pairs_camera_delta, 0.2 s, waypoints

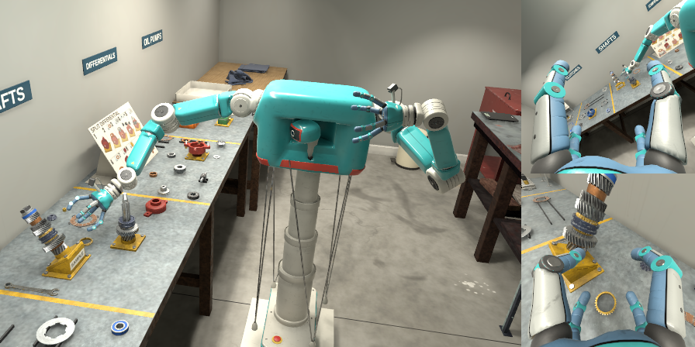R -632 156 1559, -66 64 -40, -32 25 92, 85, tips 0 -49 123, 49 0 123, 0 49 123, -49 0 123. L 276 -160 1281, -99 2 14, 11 -53 84, 126, tips 0 73 123, 73 0 123, 0 -73 123, -73 0 123. Base. Camera 957, 6 -90 -43

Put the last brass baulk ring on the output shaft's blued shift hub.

R: position x=+0 y=+14 z=+6 grip=+1 thumb thumb_x=+0 thumb_y=+0 thumb_z=+0 index index_x=+0 index_y=+0 index_z=+0 middle middle_x=+0 middle_y=+0 middle_z=+0 ring ring_x=-1 ring_y=+0 ring_z=+0 | L: position x=+0 y=+0 z=+0 rotation rx=+0.0 ry=+0.0 rz=+0.0 | base forward=+0 left=+0 turn_left=+0.0
